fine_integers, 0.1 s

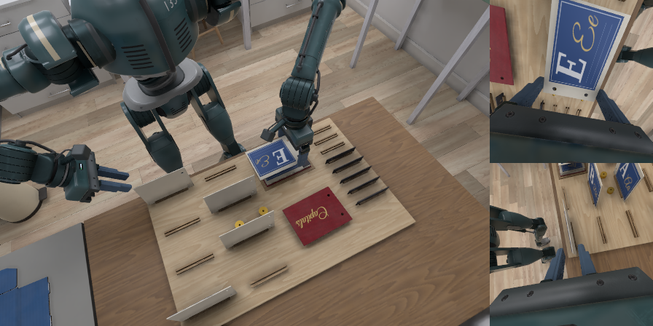R 329 -256 150, 15 55 -82, 98 -18 6, 26. L 467 160 73, 1 0 -100, -98 19 -1, 99. Base. Camera 750 -141 700, -45 23 -86, 58 81 -8
32889,-25587,15003,-20707,-17519,-7060,2599,46728,15953,7347,-19898,24201,-75,9937,0,0,0

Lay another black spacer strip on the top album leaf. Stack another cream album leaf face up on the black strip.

32845,-25761,13417,-20718,-17500,-6992,2599,46774,15943,7192,-19890,24211,-85,9400,-8,3,-1
